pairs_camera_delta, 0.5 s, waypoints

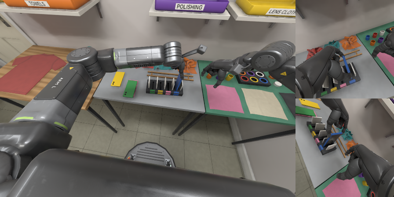R 318 -97 511, 1 53 85, -43 -76 48, 50, tips 15 2 125, 15 91 126, 7 44 74, -10 41 66, -21 39 60. L 192 -147 554, 41 52 75, -12 84 -52, 43, tips 15 -8 124, 14 -87 125, 6 -45 62, -10 -43 56, -22 -42 51. Base. Head 8 54. Camera 555, -1 -53 -85

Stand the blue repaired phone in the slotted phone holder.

R: position x=+0 y=+0 z=+0 rotation rx=+0.0 ry=+0.1 rz=+0.0 grip=+1 thumb thumb_x=+0 thumb_y=+0 thumb_z=+0 index index_x=+0 index_y=+0 index_z=+0 middle middle_x=+0 middle_y=+0 middle_z=+0 ring ring_x=+0 ring_y=+0 ring_z=+0 little little_x=+0 little_y=+0 little_z=+0 | L: position x=+0 y=+5 z=+7 rotation rx=+0.0 ry=+0.0 rz=+0.0 grip=-15 thumb thumb_x=+1 thumb_y=-28 thumb_z=-4 index index_x=+3 index_y=+28 index_z=-4 middle middle_x=+0 middle_y=+0 middle_z=+0 ring ring_x=+0 ring_y=+0 ring_z=+0 little little_x=+0 little_y=+0 little_z=+0 | base forward=+0 left=+0 turn_left=+0.0 | head pan=+0.0 tilt=-0.1
